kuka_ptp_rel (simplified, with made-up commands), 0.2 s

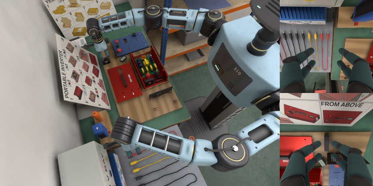R joints 90 40 -94 32 -87 87 -99, 599 -461 90, 0 0 -100, 2 -100 0, 25, tips 19 -21 131, 19 20 131, -19 20 131, -19 -20 131. L joints 100 14 -95 51 -81 95 -52, 601 116 182, 0 0 -100, 2 -100 0, 60, tips 19 38 131, 19 -38 131, -19 -38 131, -19 37 131. Torso joints 680. Base. Camera 563 249 896, -9 -43 -90, -94 33 -6

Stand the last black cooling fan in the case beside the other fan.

R: PTP_REL {A1 -0.45, A2 -0.04, A3 0.01, A4 -0.04, A5 0.05, A6 -0.44, A7 0.00}
R: GRIP(25.0)
L: GRIP(60.2)
